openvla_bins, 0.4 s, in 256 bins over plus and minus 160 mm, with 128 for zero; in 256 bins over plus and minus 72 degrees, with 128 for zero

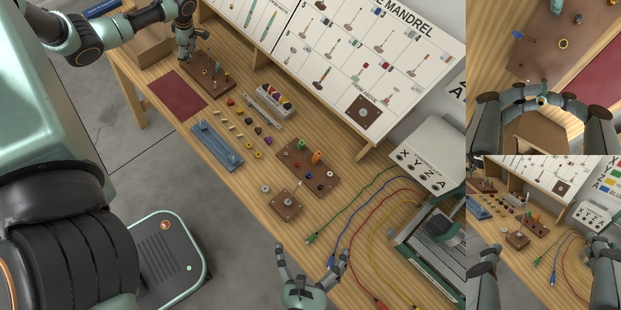R 178 223 716, 32 -61 72, 92 2 -40, 126, tips 0 -75 146, 12 74 147, -12 74 147. L -163 -362 1125, -6 36 93, -26 89 -36, 5, tips 0 12 129, 12 -10 131, -12 -10 131. Base. Camera 927, 4 -44 -90

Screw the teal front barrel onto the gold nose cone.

128 128 128 128 128 128 255 128 128 128 128 128 128 128 128 128 129 129 132 129 120 110 0 128 128 128 128 128 128 128 128 128 128 128 128
